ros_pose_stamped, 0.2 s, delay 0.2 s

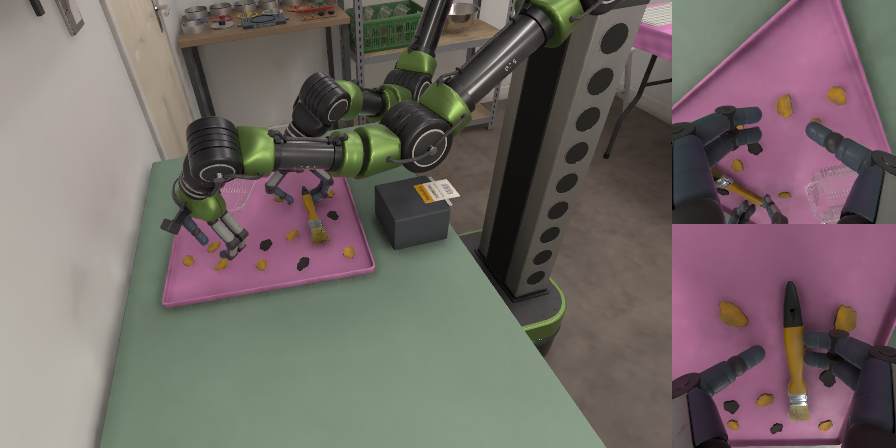R 588 145 853, 0 0 -100, -100 2 0, 37, tips 0 -27 130, 12 27 131, -12 27 131. L 771 280 886, 0 0 -100, 72 -70 0, 42, tips 0 30 129, 12 -29 130, -12 -29 130. Base. Camera 663 900 1411, -14 -75 -64, -97 25 -7
right_pose: {position: {x: 0.5884, y: 0.1450, z: 0.8534}, orientation: {x: -0.700, y: 0.714, z: 0.001, w: 0.001}}
right_gripper: {position: 0.0370}
right_thumb: {thumb_x: 0.0000, thumb_y: -0.0275, thumb_z: 0.1296}
right_index: {index_x: 0.0115, index_y: 0.0266, index_z: 0.1308}
right_middle: {middle_x: -0.0115, middle_y: 0.0266, middle_z: 0.1308}
left_pose: {position: {x: 0.7712, y: 0.2799, z: 0.8858}, orientation: {x: 0.922, y: 0.388, z: -0.003, w: 0.001}}
left_gripper: {position: 0.0425}
left_thumb: {thumb_x: 0.0000, thumb_y: 0.0303, thumb_z: 0.1293}
left_index: {index_x: 0.0115, index_y: -0.0293, index_z: 0.1302}
left_middle: {middle_x: -0.0115, middle_y: -0.0293, middle_z: 0.1302}
base: {forward: 0.0000, left: 0.0000, turn_left: 0.000}

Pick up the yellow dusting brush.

right_pose: {position: {x: 0.5888, y: 0.1446, z: 0.8443}, orientation: {x: -0.700, y: 0.714, z: 0.001, w: 0.001}}
right_gripper: {position: 0.0223}
right_thumb: {thumb_x: 0.0000, thumb_y: -0.0194, thumb_z: 0.1296}
right_index: {index_x: 0.0115, index_y: 0.0187, index_z: 0.1307}
right_middle: {middle_x: -0.0115, middle_y: 0.0187, middle_z: 0.1308}
left_pose: {position: {x: 0.7722, y: 0.2792, z: 0.8651}, orientation: {x: 0.928, y: 0.373, z: -0.003, w: 0.001}}
left_gripper: {position: 0.0421}
left_index: {index_x: 0.0115, index_y: -0.0288, index_z: 0.1302}
left_middle: {middle_x: -0.0115, middle_y: -0.0288, middle_z: 0.1302}
base: {forward: -0.0002, left: 0.0000, turn_left: 0.000}
